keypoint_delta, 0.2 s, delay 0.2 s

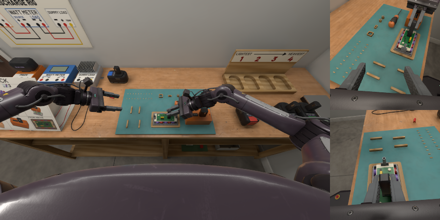R 23 555 329, -82 57 0, 0 0 100, 17. L -233 488 347, 74 61 27, 35 0 -94, 73. Base. Head 0 58. Camera 1529, 0 85 53, 100 0 0

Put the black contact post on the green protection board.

R500512499501501509501501493 L500500500 B500500500 E499500
